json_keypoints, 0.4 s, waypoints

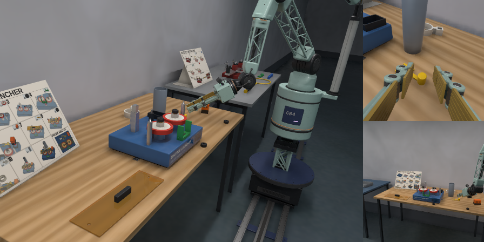R 729 -502 67, 41 -74 -53, -88 -48 0, 46. Base. Camera 2154 94 570, -85 -39 -36, -45 89 9
{"arm": {"points": [680.0, -413.1, 130.6, 758.1, -486.2, 67.0, 700.5, -518.0, 66.7]}, "base": [0.0, 0.0, 0.000]}

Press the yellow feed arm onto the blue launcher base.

{"arm": {"points": [692.5, -437.6, 88.9, 770.9, -510.3, 25.3, 713.6, -542.6, 25.6]}}
